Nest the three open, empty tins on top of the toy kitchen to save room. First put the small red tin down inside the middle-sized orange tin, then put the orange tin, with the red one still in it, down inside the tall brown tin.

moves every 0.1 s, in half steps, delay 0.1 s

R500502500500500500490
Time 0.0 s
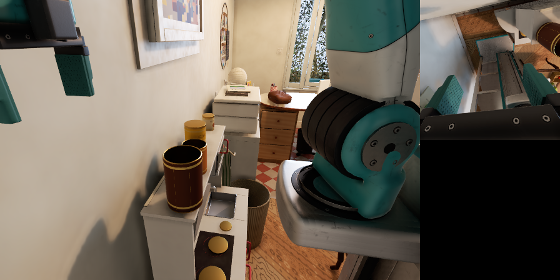C526 R454519311500600500518500598094e528446318

R507508518
R518516543500500500488
R529524570
R534528586500500500490
R540532600
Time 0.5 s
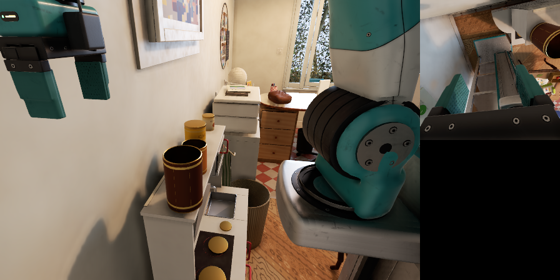C526 R459523324500600500518500598064e531445321

R542532601500500500490
R540534602
R540534602502500499491
R540534602
R537534602503500500490
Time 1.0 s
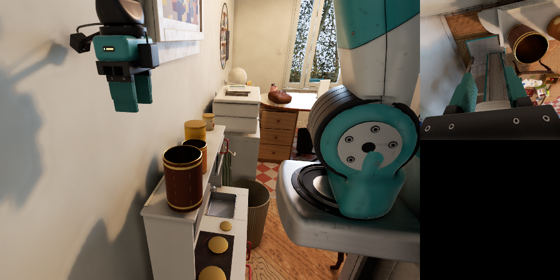C526 R469531351500600499518501598045e533445327

R537534602
R537534602500500500490
R536534604
R534534605502500499490
R534534605
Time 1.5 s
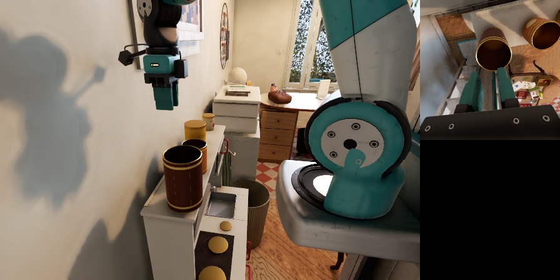C526 R477538375500600499518501598016e530447335

R533534603503500500493
R532534605
R529534604500500500493
R529534607
R526534607
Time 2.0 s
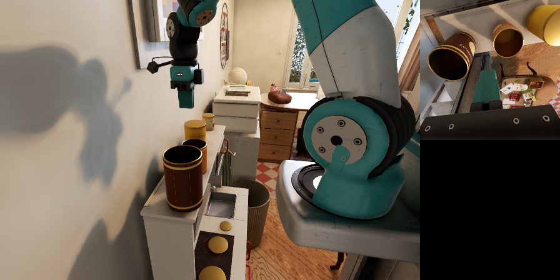C526 R485548406500600499518501598000e524454355

R522534605
R519534605
R514534606
R508534611
R501538609
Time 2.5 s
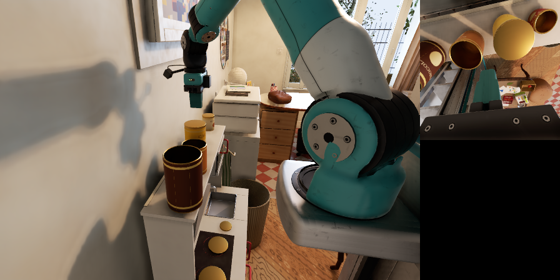C526 R489555431500600499518501598000e522465371

R497540608
R495550602
R495562596
R495576578
R495588562
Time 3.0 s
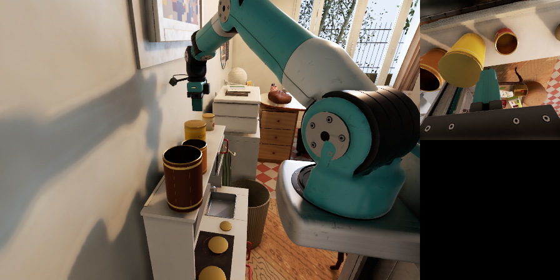C526 R488567457500600499518501598000e519488390

R495586541
R497574521
R498546507
R498522501
hold
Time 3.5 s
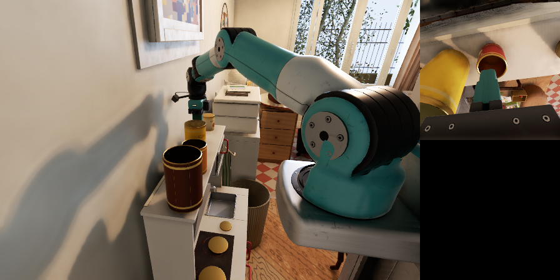C526 R488585465500600499518501598000e517508398

hold
hold
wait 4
R503522500
R507542502
R508550501
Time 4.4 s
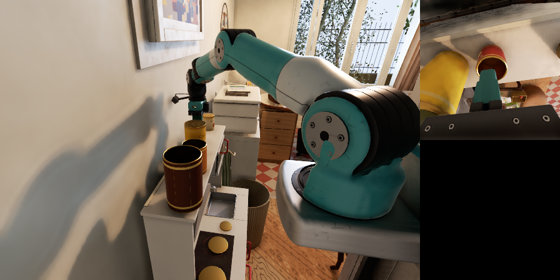C526 R488589465500600499518501598000e517511399

R504540502
R502534499
R500526500
hold
R500504500501500502521
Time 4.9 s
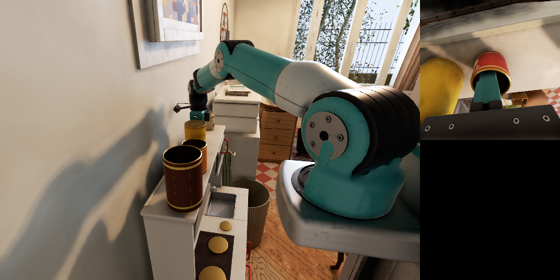C526 R489596465500600499518500598000e517516400

R500500500
R500498500
hold
hold
hold
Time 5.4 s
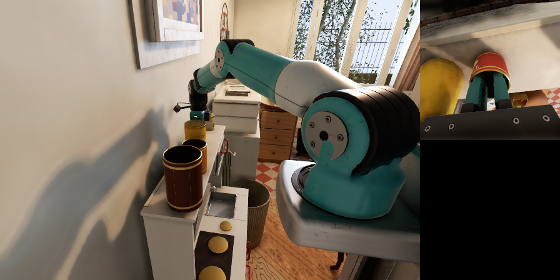C526 R489596465499600500518500598014e517515400

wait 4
R504476499
R511446498
R517418496
R520406496
R520394496
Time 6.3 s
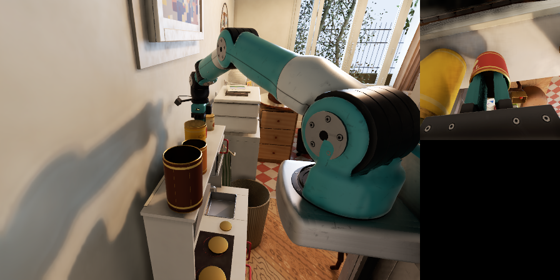C526 R491586465499600500518500598014e518507398

R519396492
R515402474
R508422451
R495456423
R486484401
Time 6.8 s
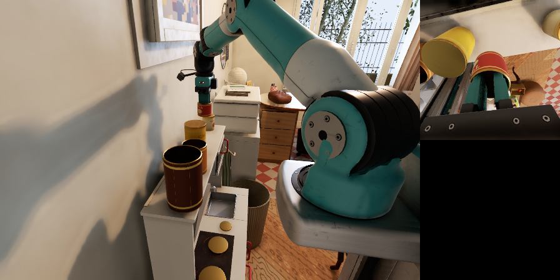C526 R495559458499600500518500598014e523482388

R482500389
R482502389
R480502391
R480504391
R483514397
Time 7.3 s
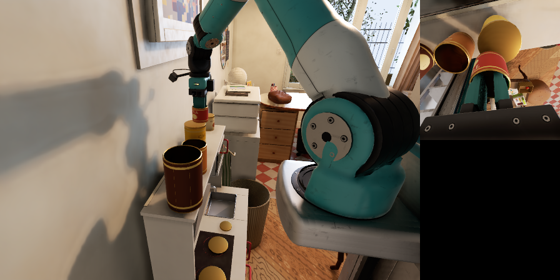C526 R491558429499600500518500598015e522464370

R484528408
R489540435
R493544464
R498530489
hold
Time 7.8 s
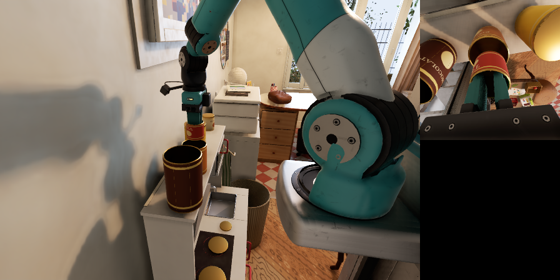C526 R488567411500600500518500598015e520462366

hold
R500502500
hold
R498504501
R494512502
R493522504
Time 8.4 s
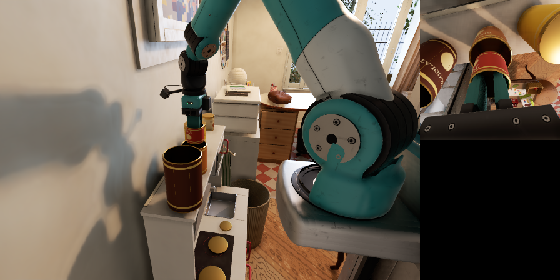C526 R488567411499600500518500598015e519463366

R494530502
R498534501
R500546500
R500562500
R500574500
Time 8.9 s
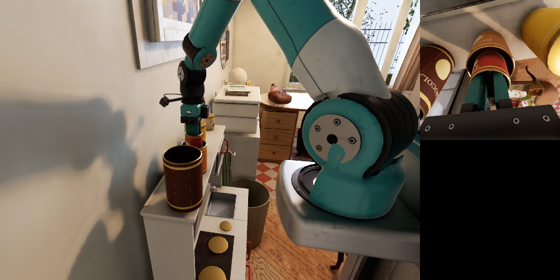C526 R487575412499600500518500598015e516467370

R500578500
R500568500
R502552499
R502534499
R500520500
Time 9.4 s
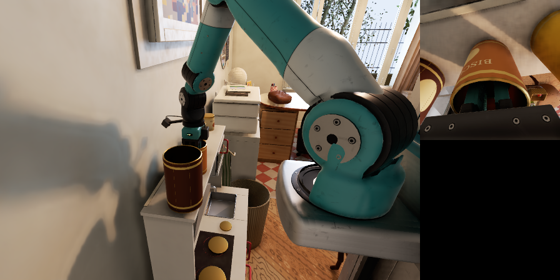C526 R487593412499600500518500598015e511478378

R500510500
hold
hold
R500504500500500500493
R500504500500500500493
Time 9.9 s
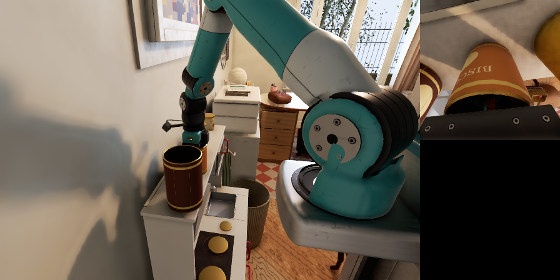C526 R487595412499600500518500598013e510479379

R500502500500500500495
hold
hold
hold
R500496500
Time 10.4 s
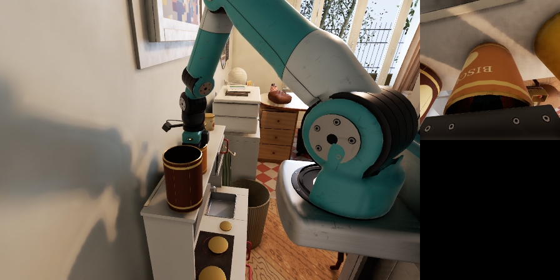C526 R487595412499600500518500598000e510479379

R500480500
R500464500
R500458500
R500462500
R499474498
